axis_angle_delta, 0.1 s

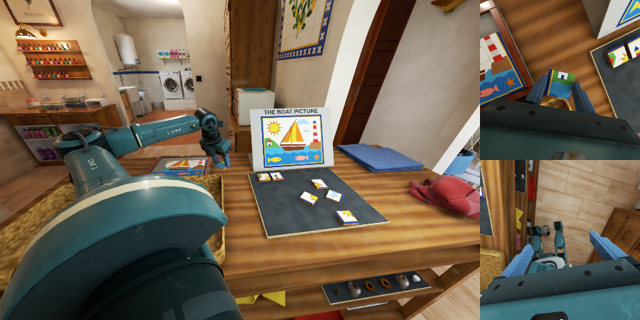R 357 -214 398, 0 0 -100, 0 -100 0, 110. L 328 598 99, 30 15 -94, 44 -90 0, 49. Base. Head 57 30. Camera 79 76 441, 47 73 -50, 84 -55 0

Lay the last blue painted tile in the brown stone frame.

left position: -4.5 4.6 0.0; rotation: 0.04 0.06 1.00 6.5; gripper: 4.3
base: 0.0 0.0 0.0
